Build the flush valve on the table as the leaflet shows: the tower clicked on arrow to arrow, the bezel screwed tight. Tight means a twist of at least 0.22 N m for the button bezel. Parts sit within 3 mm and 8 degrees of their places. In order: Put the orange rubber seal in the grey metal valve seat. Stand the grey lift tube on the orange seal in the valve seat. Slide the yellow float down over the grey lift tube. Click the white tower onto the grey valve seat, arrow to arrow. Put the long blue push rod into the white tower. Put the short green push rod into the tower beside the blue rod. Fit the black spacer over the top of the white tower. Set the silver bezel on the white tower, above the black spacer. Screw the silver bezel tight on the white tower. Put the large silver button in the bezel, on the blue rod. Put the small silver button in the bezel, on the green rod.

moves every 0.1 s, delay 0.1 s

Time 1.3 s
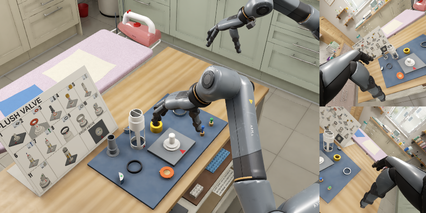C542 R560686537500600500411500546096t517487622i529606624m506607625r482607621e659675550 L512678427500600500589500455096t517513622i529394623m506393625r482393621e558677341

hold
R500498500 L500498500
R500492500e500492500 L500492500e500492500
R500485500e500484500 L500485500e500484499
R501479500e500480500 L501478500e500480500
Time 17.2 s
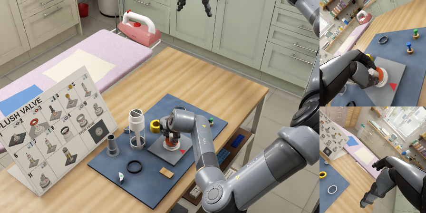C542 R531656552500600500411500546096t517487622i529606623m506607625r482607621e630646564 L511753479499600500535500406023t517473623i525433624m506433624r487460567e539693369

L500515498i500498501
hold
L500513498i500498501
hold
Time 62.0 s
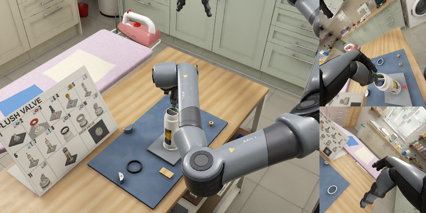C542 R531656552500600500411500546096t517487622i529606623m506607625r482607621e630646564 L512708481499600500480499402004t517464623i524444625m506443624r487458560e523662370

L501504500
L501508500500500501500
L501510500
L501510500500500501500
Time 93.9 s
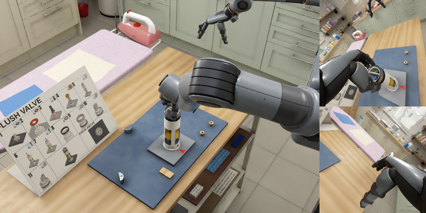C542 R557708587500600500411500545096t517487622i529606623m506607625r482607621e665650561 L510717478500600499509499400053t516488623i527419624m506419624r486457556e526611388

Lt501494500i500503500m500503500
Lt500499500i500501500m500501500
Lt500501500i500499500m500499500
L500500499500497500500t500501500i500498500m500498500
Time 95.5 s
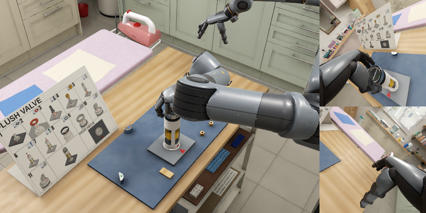C542 R557708587500600501411500546096t517487622i529606623m506607625r482607621e665650561 L509716479499600501595500532063t516493623i527414624m506414625r487460566e519634403

L502501500499478499500t500499500i500501500m500501500
L501501499499496500500t501496500i500501500m500501500r500500499
L501501498500515500500t501493500i500503500m500503499r500500497
L501500499500531500500t501490500i500505500m500504499e498490481
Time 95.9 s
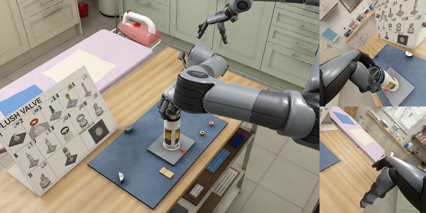C542 R557708588500600500411500546096t517487622i529606623m506607625r482607621e665650561 L509717479499600499578501562056t517490623i527418624m506417625r487460567e519637411

L500500499500543500500r500500497
L500500499500550500500t499489499i500506500m500506500r500500497e499486461
L500500498500553499500r500500497
L500500498500554499500r500500497e504490454
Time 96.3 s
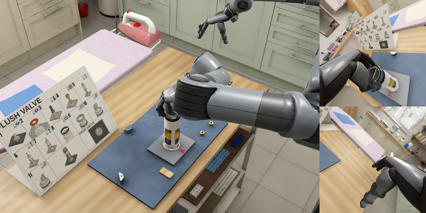C542 R557708587500600500411500546096t517487622i529606623m506607625r482607621e665650561 L510717479499600500600501509053t517488624i527419625m506418624r487460563e518633399

L500500498500554500500m500505499r500500497
L500501498501554500500e509491461
L499501498501554499500r500499498
L499501498500552499500
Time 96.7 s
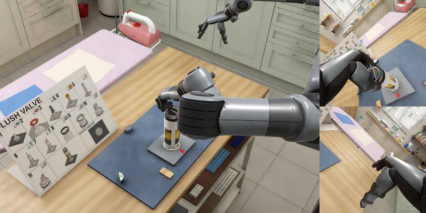C542 R557708587500600500411500546096t517487622i529606623m506607625r482607621e665650561 L510717479500600499576500434053t517488624i527419625m506419625r487460559e521629381

L500501499500546499500e507472505
L500501499501539499500t499490499i500506499r500499499
L499500499501524500500
L498499500
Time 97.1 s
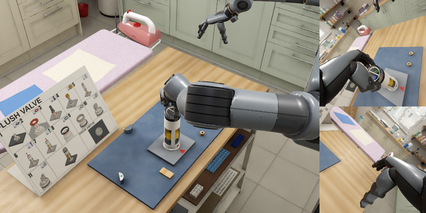C542 R557708587500600501411500545096t517487622i529606623m506607625r482607621e665650561 L510717478501600499516499401053t516488624i527419625m506418624r487458558e524617382

hold
L498500499
Lt500491499i500505500m500504499r500499499
Lt500496500i500502500m500502500
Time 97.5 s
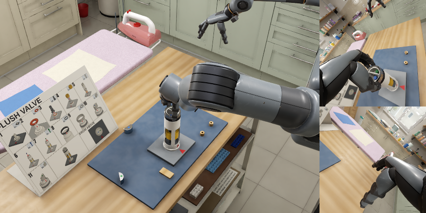C542 R557708587500600500411500545096t517487622i529606623m506607625r482607621e665650561 L510717478500600499509499400053t516488623i527419624m506418624r487458557e525613386

Lt500501500i500501500m500500501r500501500
Lt500501500i500499500m500499500r500501501
L499500499500499500500t500502500i500498500m500498500
L501501499500488500500t499502500i500498500m500498500e494524479
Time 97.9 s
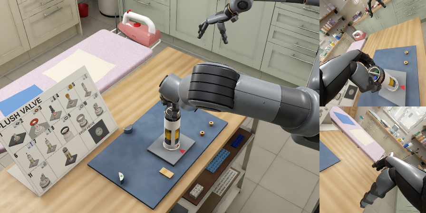C542 R557708587500600500411500545096t517487622i529606623m506607625r482607621e665650561 L510717478500600499509499400055t517490624i527418624m506417625r487458557e525613386

L501500500499473500500t499504500i500496500m500496500
L498499499500460500500t500503500m500497500r500500501
L499499500500452501500r500501504
L500499501500448501500r500501505e492517516
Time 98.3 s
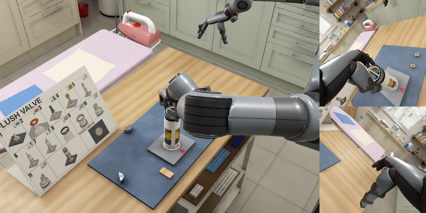C542 R557708587500600500411500545096t517487622i529606623m506607625r482607621e665650561 L510717478501600498544498410062t516493624i527414625m506413625r487458557e522626377

L501499502500447501500r500501506
L501500502500448501500r500501505e492507539
L501501501500448500500
L500501500499447500500r500500502e496508546
